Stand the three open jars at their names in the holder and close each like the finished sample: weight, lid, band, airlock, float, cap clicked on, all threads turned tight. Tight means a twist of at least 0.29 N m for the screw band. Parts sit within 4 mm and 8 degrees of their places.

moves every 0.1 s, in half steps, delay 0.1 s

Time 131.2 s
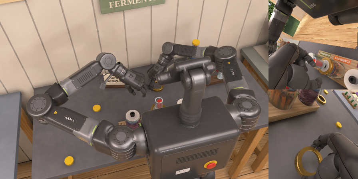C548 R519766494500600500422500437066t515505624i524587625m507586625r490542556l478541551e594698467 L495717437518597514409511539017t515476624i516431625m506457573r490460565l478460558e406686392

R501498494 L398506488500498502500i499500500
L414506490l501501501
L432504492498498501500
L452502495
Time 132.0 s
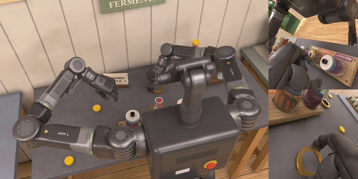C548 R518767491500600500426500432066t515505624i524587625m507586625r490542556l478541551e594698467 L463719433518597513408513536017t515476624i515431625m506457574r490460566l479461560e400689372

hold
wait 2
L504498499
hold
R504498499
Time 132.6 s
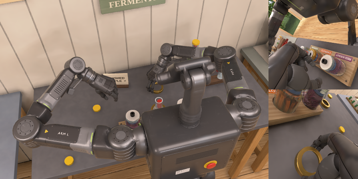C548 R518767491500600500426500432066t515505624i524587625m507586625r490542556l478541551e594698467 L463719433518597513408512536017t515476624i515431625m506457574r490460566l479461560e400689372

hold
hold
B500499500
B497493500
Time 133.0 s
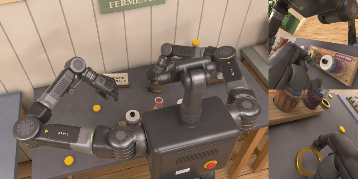C548 R518767491500600500426500432066t515505624i524587625m507586625r490542556l478541551e594698467 L463719433518597513408512536017t515476624i515431625m506457574r490460566l479461560e400689372

B492481500
B486467501
B481455501
B478448501
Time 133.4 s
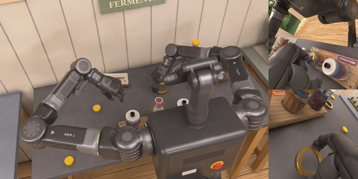C548 R528767489501600500427501432066t515505624i524587625m507586625r490542556l478541551e602698466 L472720431518597513408513536017t515476624i515431625m506457574r490460566l479461560e408689371

B477444500
B477445501
B479450501
B483458501
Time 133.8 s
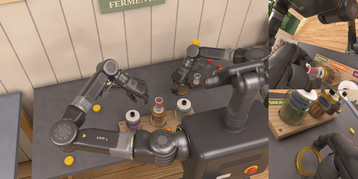C548 R551767486500600500427500432066t515505624i524587625m507586625r490542556l478541551e626698462 L496719428518598513407512536017t515476624i515431625m506457574r490460566l479461560e432689367

B487468500
B492482500
R494498499 L494500501
hold
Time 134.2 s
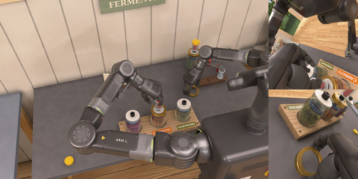C548 R566767483500600500427500432066t515505624i524587625m507586625r490542556l478541551e641698460 L512719425517598513407512536017t515476624i515431625m506457574r490460566l479461560e447689364

hold
hold
hold
hold
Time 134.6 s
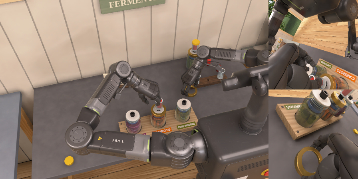C548 R564767483501600500427500432066t515505624i524587625m507586625r490542556l478541551e640698460 L509720425518597513407513536017t515476624i515431625m506457574r490460566l479461560e447689364

hold
hold
hold
hold
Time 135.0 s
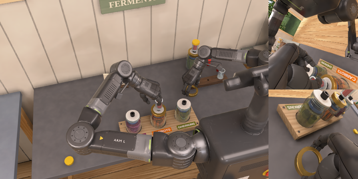C548 R565767483500600500427500432066t515505624i524587625m507586625r490542556l478541551e641698460 L510719425518597513407512536017t515476624i515431625m506457574r490460566l479461560e447689364

hold
Li500498501
Lt499507502i501490502m499499510
Lt499520502i503479502m499491530
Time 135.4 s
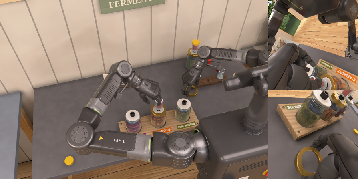C548 R565767483500600500427500432066t515505624i524587625m507586625r490542556l478541551e641698460 L510719425518597513407512536018t515476624i515429626m506457574r490460566l479461560e447689364

Lt500530500i506471499m498463547
Lt500529497i505477497m501441539
Li503485497m501448520
Lt500508498i504493499m501473503
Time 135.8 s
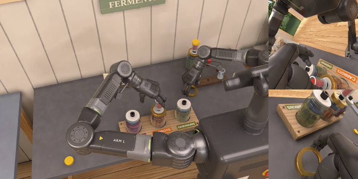C548 R565767483500600500427500432066t515505624i524587625m507586625r490542556l478541551e641698460 L510719425518597513407512536076t515504625i520401626m505424622r490460566l479461560e447689364

Lm501489499
hold
hold
R502478499500490500500 L484508496t500496501i500505500m500506500
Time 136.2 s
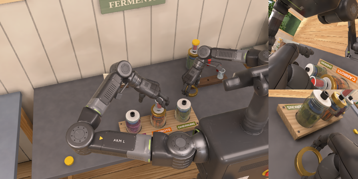C548 R565767483500600500427500432066t515505624i524587625m507586625r490542556l478541551e641698460 L510719425518597513407512536096t515512623i524395625m506394625r490460566l479461560e447689364

R501456496500476500500 L462518495498498501500m500506500
R498434493500462500500 L438530491497496503500t500495501i500504500m500506500
R497424487500452500500 L424538490497494505500t500494501i500499499m500505501
R493416478500442500500e451460500 L408548488494492507500t500495500i500497498m500504500
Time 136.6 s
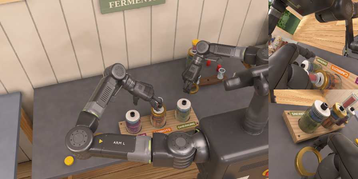C548 R565758483500600500440500420066t515505624i524587625m507586625r490542556l478541551e638695460 L502724424517598512407512534090t515507624i523405627m506400625r490460566l479461560e446690361

R491412469500434500500e441452498 L394556486492492506500i500496498
R484418457500428500500 L386558486492492508500t500496501i500494499m500502500
R480428448500428500500 L386560486494492509500t499500500i501493498m500500501
R475446436500428498500 L388562487493490511500t500501500i501497498m500500501
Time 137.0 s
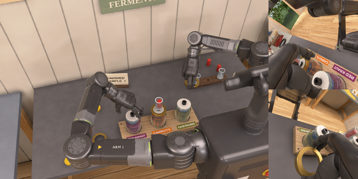C548 R562742476499600500480500402066t515505624i524587625m507586625r490542556l478541551e628687460 L480735422512599508405509528084t515502625i523402627m506404625r490460566l479461560e446692353

R472456429500428498500e437472487 L390564487493490511500t500501499i500501499m500499500
R470468421500428498500e438472485 L394570488493490511500i500504500
R469478416500430500500e442478484 L400576488493490511500t500493501i500502501m500503500r500500499l500500499
R468490414500432500500e438490483 L412582489493492511500t500501500i500502500m500500499r499500500l500499500
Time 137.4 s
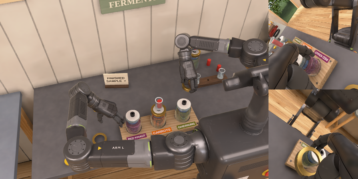C548 R556734463500600501528501404066t515505624i524587625m507586625r490542556l478541551e617682458 L459748419506600504402505522084t515502624i524403626m506403626r490460566l479461560e446694352

R467502416498436500500e441496479 L426584492496492509500t500501500r500499500l500500501
R475520434500448498500 L448578493496494507500r500500501l500500501
R483538453500458500500 L468570496497496505500e502516525
R494542476500476500500 L484554498499498506500m500500501e502508519
